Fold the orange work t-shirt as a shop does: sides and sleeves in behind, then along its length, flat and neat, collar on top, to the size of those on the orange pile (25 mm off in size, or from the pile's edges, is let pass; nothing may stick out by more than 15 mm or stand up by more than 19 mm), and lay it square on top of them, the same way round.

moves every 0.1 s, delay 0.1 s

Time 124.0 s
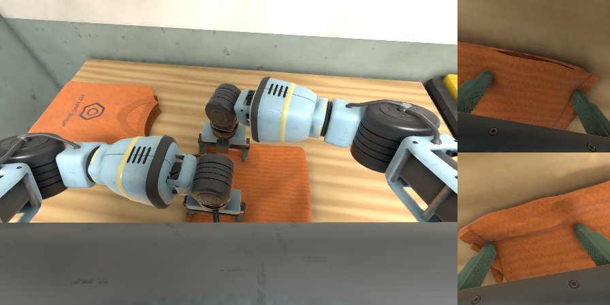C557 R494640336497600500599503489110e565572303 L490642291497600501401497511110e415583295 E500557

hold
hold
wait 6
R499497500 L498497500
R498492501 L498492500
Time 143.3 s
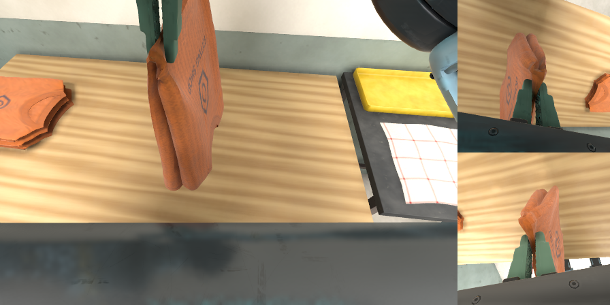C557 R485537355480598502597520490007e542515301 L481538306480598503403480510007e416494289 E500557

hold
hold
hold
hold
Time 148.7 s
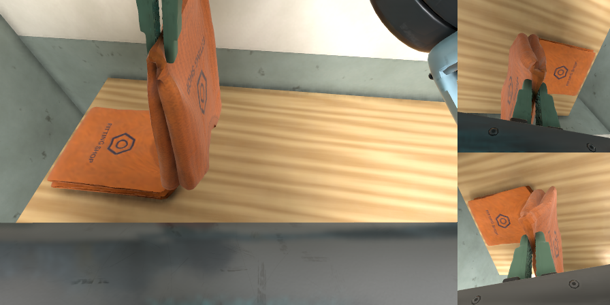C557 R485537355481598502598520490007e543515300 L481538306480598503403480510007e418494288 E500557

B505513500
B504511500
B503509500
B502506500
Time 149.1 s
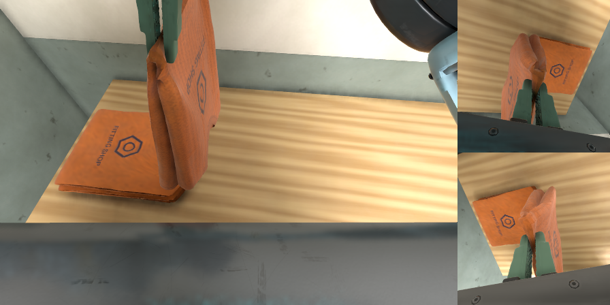C557 R485537355480598502598520490007e543515301 L481538306480598503403480510007e417494288 E500557

hold
hold
hold
hold
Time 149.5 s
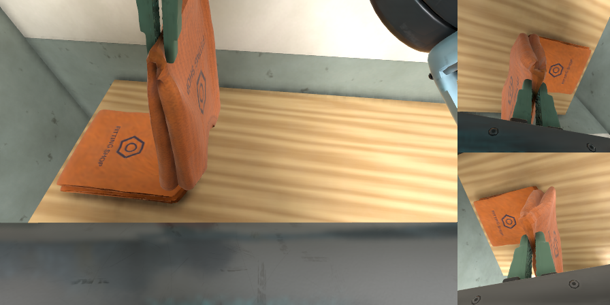C557 R485537355480598502598520490007e542515301 L481538306480598503403480510007e416494289 E500557

hold
hold
R500500500 L500500500
hold
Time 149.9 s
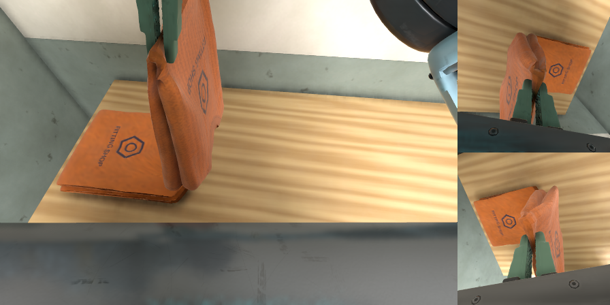C557 R485537355480598502598520490007e542515301 L481538306480598503403480510007e416494289 E500557

hold
hold
hold
hold
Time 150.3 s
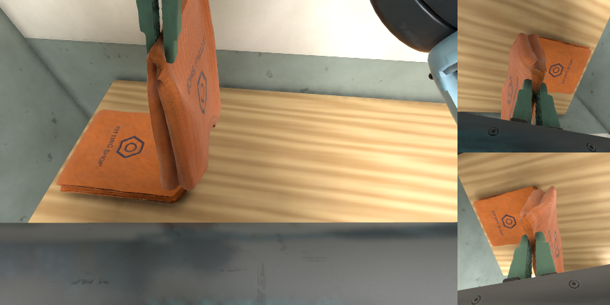C557 R485537355480598502598520490007e542515301 L481538306480598503403480510007e416494289 E500557

hold
hold
hold
hold
hold
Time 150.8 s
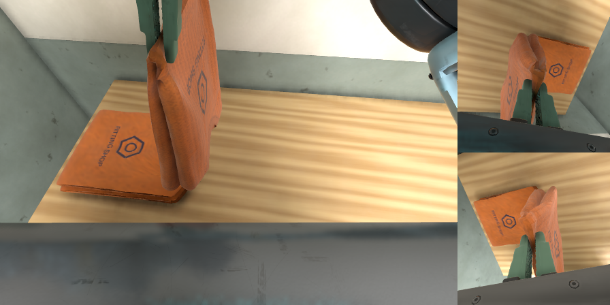C557 R485537355480598502598520490007e542515301 L481538306480598503403480510007e416494289 E500557

hold
hold
hold
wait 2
R503500500 L502500500 B500501501
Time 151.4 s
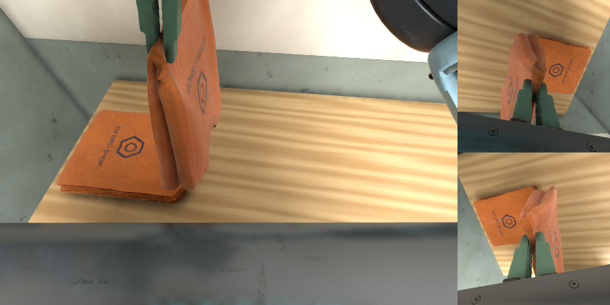C557 R485537355480598502598520490007e542515301 L481538306480598503403480510007e416494289 E500557

R507500500 L505500500500501500500 B500503503
R511500500500501500500 L509500500 B501505505
R514500500500502500500 L512499500500501500500 B501507508
R519500500500502500500 L516500500500502500500 B501510510
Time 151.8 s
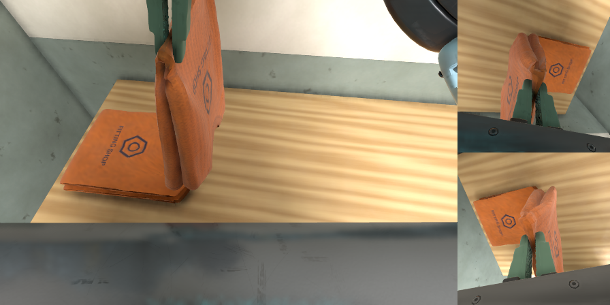C557 R489537355480598502597520489007e546516302 L484538306480598503403479511007e419494289 E500557

R523500499500503500500 L519500500500503500500 B501512512
R526500499500503500500 L521500499500503499500 B501513514
R528500499499503500500 L523500499500503499500 B501513515
R530500499499503500500 L525500499500503500500 B501514516
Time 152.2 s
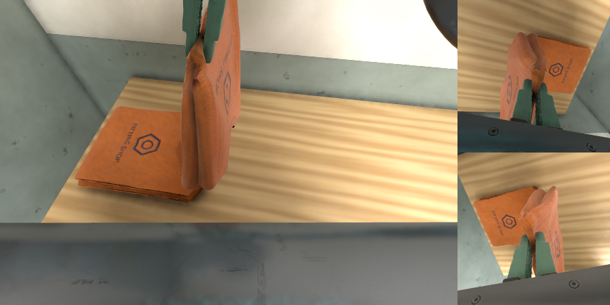C557 R500537354480598503597520485007e559518304 L492538306480598504403480515007e427493291 E500557

R531500498500503499500 L526499499500503500500e524498500 B501515516
R531500497500503499500 L525499498500503500500e524497498 B501515516
R529500496500503500500e529503498 L524500497500503499500 B502515516
R529501497500503500500e527501497 L524501498500503499500 B502514516
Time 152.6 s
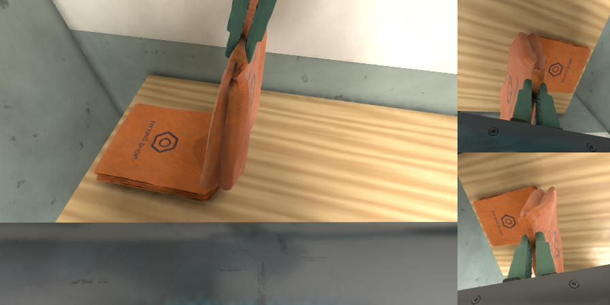C557 R513537353481598504596520480007e572521304 L504538306480598505404479520007e439493291 E500557

R526499498500503500500 L522499499500503500500 B501513514
R523499497 L519499498500503500500 B501511512
R520500496499502500500 L516500497 B501510510
R515500497 L513500498500501500500 B501508508
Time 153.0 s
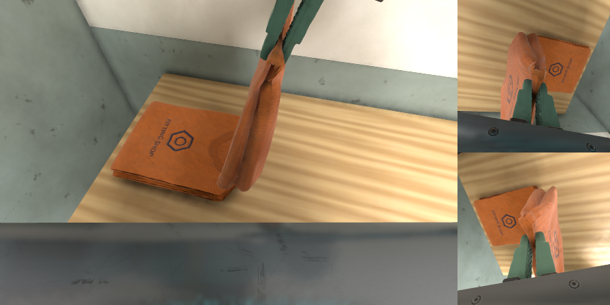C557 R524537352481598505595520477007e582522302 L513538305480598506405479524007e447493290 E500557

R510500499500501500500 L509500499500501500500 B500505506
R507500500 L505500499 B500503504
hold
hold
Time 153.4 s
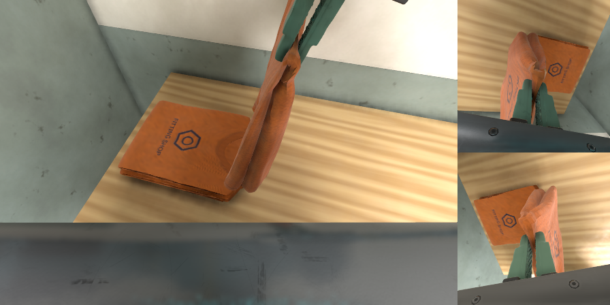C557 R528537351480598505595520475007e586523302 L516538304480598506405479525007e451494290 E500557

hold
R500500500
hold
hold
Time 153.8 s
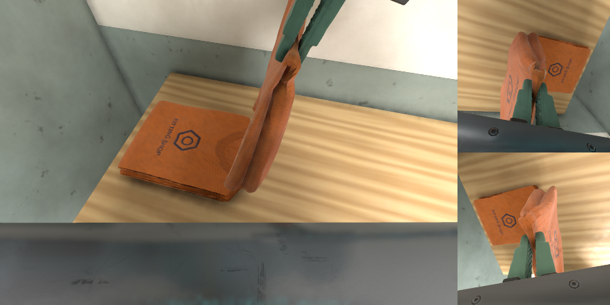C557 R528537351480598505595520475007e586523302 L516538304480598506405479525007e450494290 E500557

hold
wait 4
Le500504503
Le501509507
Le501513509
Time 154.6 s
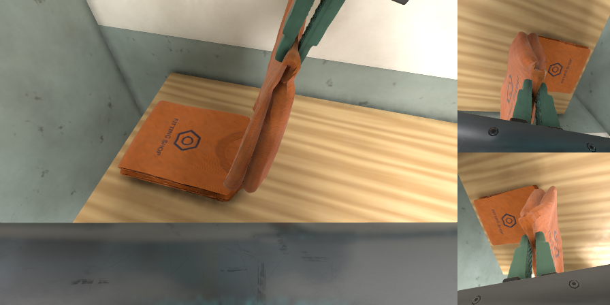C557 R528537351480598505595520475007e586523302 L516538304480598506405479525007e450494290 E500557

R501500500 L502501500e503511507
R504503500501500500500 L505503499e505508504
R508503499502501500500e512497495 L508503498
R511507499e515494493 L510506498
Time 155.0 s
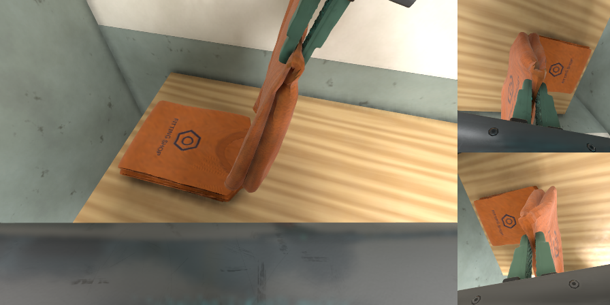C557 R529538351480598506595521475007e587523302 L517539304480598506405479525007e452499293 E500557

R513507499501500499500e515494493 L512507498499500499500
R514510498500500498500e514498494 L513510498499500498500
R513512498e513502495 L513512499e509514505
R511512499501500499500 L511513499499500498500e509520509
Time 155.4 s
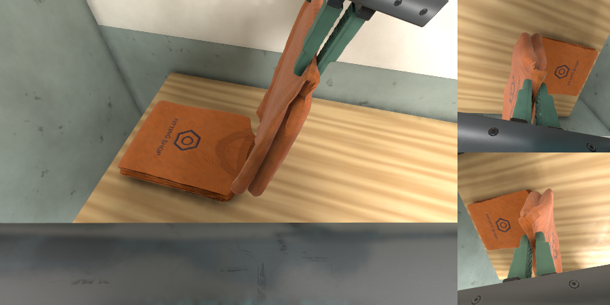C557 R535542350482598507595519475007e593522299 L523543303482598505405481525007e456501293 E500557

R509516500500500498500 L508516499e505519509
R504517501500500497500 L504516500499500498500e498507504
R500517501 L501517501500501498500e493497500
R498522501500500498500 L497521502499500498500e491497501
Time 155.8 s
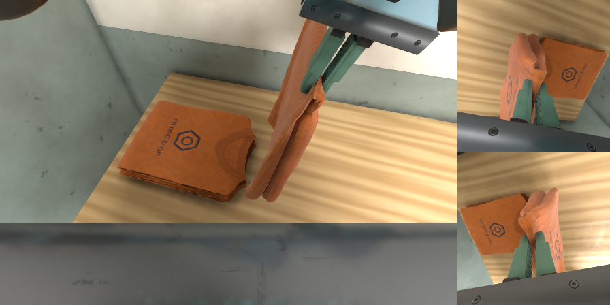C557 R538549350485599507595517475007e597524297 L526550303484599504405484525007e458506296 E500557

R497516502501500498500 L497517502499500498500e490497501
R495514502500500497500 L495513502499500498500e488501503
R492509503500500497500 L492509502499500497500
R489505504 L489505503
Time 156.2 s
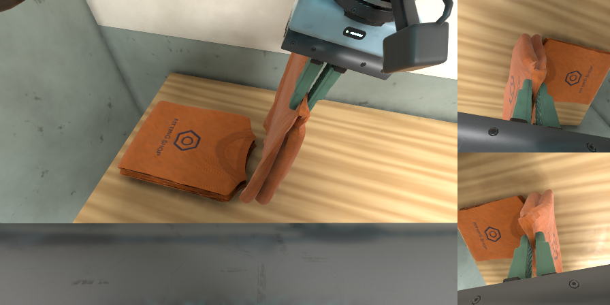C557 R536556351488599507596513475007e597527298 L524557304487599503404486526007e454506296 E500557

R485502504501500498500 L485503504500500498500
R482503505501501497500 L482503504499500498500
R480503506500501497500 L480503505499500497500
R479502506500500497500 L479503505499500497500
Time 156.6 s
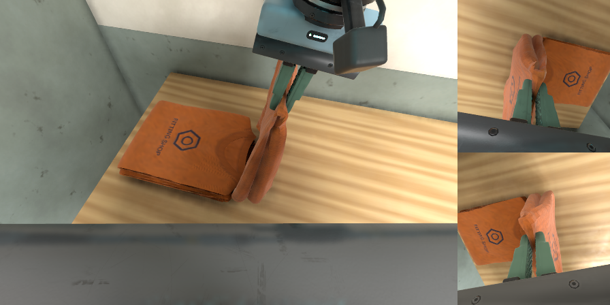C557 R529557353492599508596510474007e590527301 L517558306490599503404490526007e446507299 E500557

R479503506501500497500 L478503505499500498500
R480503506501500498500e479495504 L479503505499500498500
R481504506501500498500 L481503505499500498500
R482504505501500498500 L482504505499500498500
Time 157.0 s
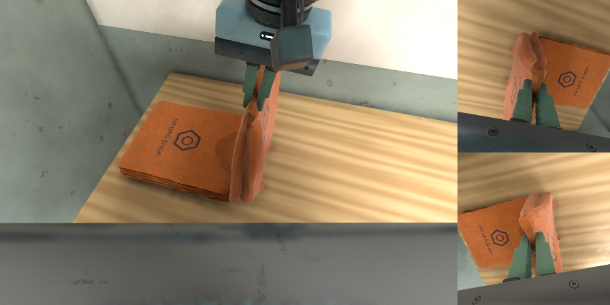C557 R520559356495600508596507474007e581527304 L508560309494600502404493526007e435510301 E500557

R483507504500500497500 L482507504499500498500
R484506505 L483506504499500498500
R484506505501500498500 L484506504499500498500
R484507504501500497500 L485507503500500498500
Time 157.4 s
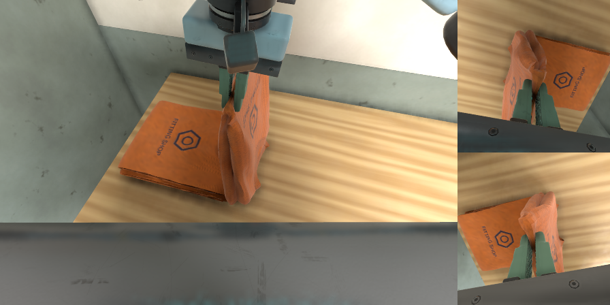C557 R512562358498600508597504474007e572527306 L500563311497600501403497526007e426512301 E500557

R484508504 L484508503500500498500
R484509505501500498500 L483509504499500498500e482505498
R485509505501500497500 L484510504499500498500
R484509504 L485510504499500498500
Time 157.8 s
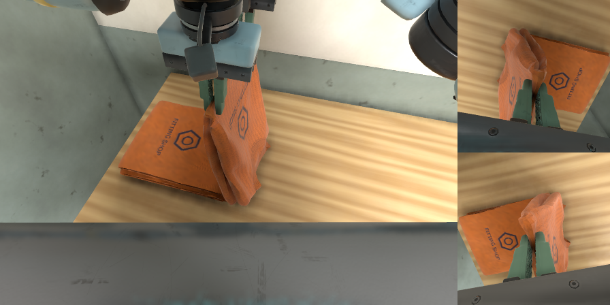C557 R505566360502600509597501474007e563528307 L493567313499600500403499526007e417515301 E500557

R484510504500500498500 L485510503499500498500
R486510504501500498500 L485510503499500498500
R487510504501500498500 L486510503499500498500e484514499
R488509504501500498500 L488509503
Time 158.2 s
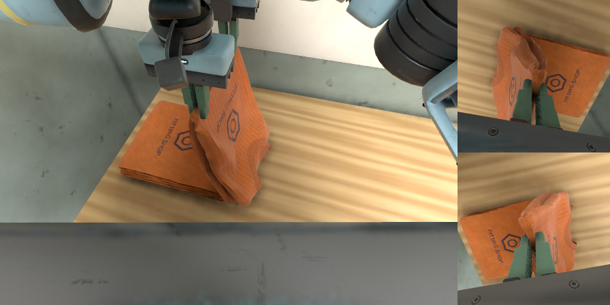C557 R498570362505599509597498474007e554529307 L486571314502600499403502526007e410519300 E500557

R490508503501500498500 L490508502500500499500
R492506503 L491506502500500499500
R493506502501500499500 L493506501499500499500
R494505502 L494505501499500499500
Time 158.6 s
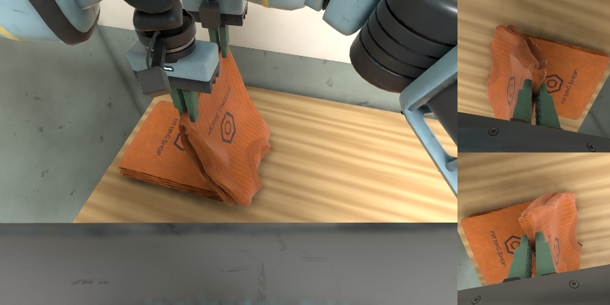C557 R494573363507599510597496474007e547531306 L482574316504600499403504526007e404523299 E500557

R496503502501500499500 L496503501
R499501501
R500500500
L500500499
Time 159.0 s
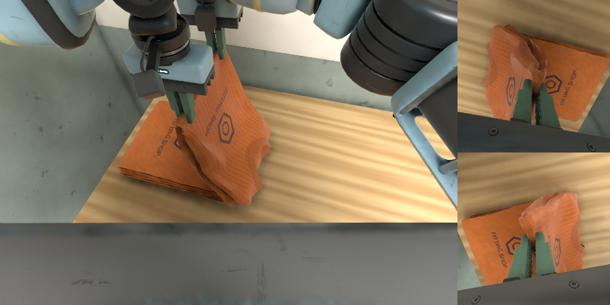C557 R492574363508599511596495474007e544531305 L480576316505600499403505526007e402524299 E500557

hold
hold
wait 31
R502500500 L502500500 B500501501
R506500500 L505500500500501499500 B501502503
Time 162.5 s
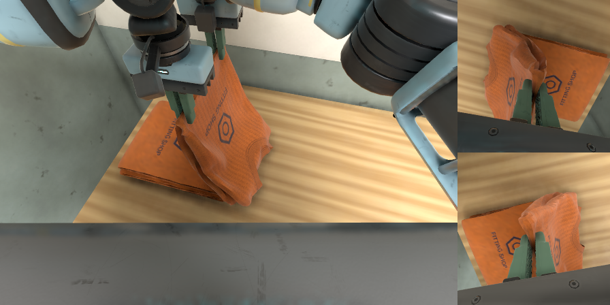C557 R492574363508599511596495474007e544531305 L480576316504600499403505526007e402524299 E500557

R510500500500501499500 L508500499 B501504505
R514501499500502499500e515497502 L511500499500502500500 B502506507
R517501498500502500500e521497503 L514500498 B502507510
R521499497500502500500e525498503 L517500498499502500500 B503509512
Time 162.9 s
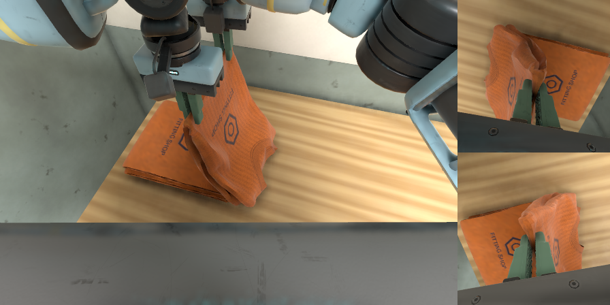C557 R498575363508599511596495472007e550531306 L485576316505600499404505528007e406524300 E500557

R526500496500503500500e529501503 L520500498499503500500 B503510514
R528499496500503500500e532500501 L522499498500504500500 B503512515
R530501495500504500500e532500500 L524500497500504499500 B504513517
R532500494500504500500e534500498 L526500495500503499500 B504514518
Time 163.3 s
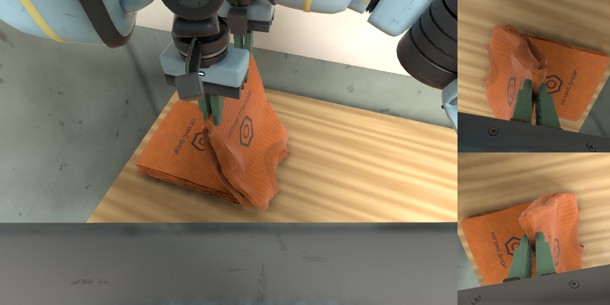C557 R509575361508599510595495468007e563531307 L494576315504600498405504532007e415524303 E500557

R534500493499504500500e534500497 L527500495500503500500 B504514519
R536501492499504500500 L529500495500504500500 B505515519
R537500492500504499500 L529499494500504500500 B505515519
R536499492500504499500 L528500494500504500500 B504515520
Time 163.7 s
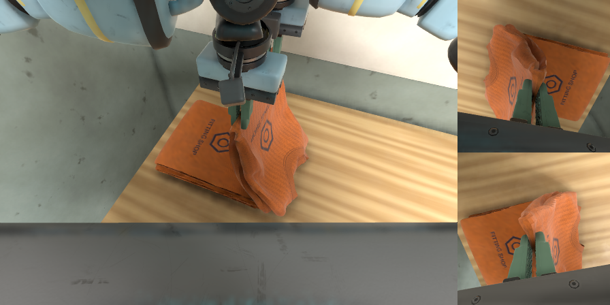C557 R524575358509599510593496462007e579531305 L506576312504600498407504538007e427523305 E500557

R535500490500504500500 L528500494500504499500 B504515520
R534500489500504500500 L528499493500504499500 B504514519
R532500490500504500500 L526500493499504500500 B504513518
R531500491500504500500e526498488 L524500493499504500500e523498498 B504513517
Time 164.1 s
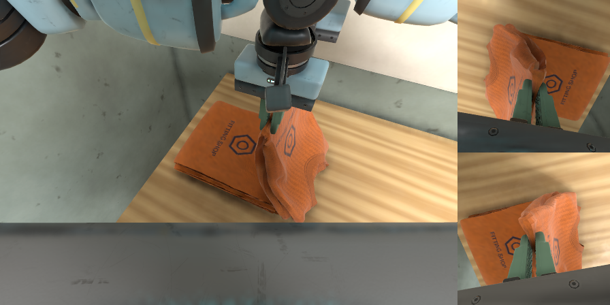C557 R539575354509599509590496457007e593533301 L519576309504600498410505543007e439524306 E500557

R528499492499503499500 L522500494500503499500 B504512515
R523499492500503499500 L519499494500503499500 B504511514
R520501492 L517500494500502500500 B503509512
R518500494500502500500 L515500496500502500500 B502508510
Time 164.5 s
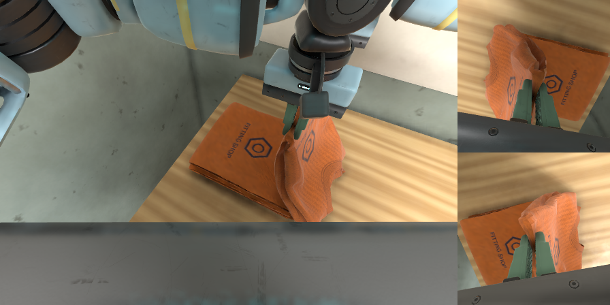C557 R551575350510599509588495453007e603533296 L528576307504600497412505547007e448524305 E500557

R515500495 L512500496 B502506508
R509500497 L507500497500501500500 B501504506
R504500499500501500500 L503500499
R503500499
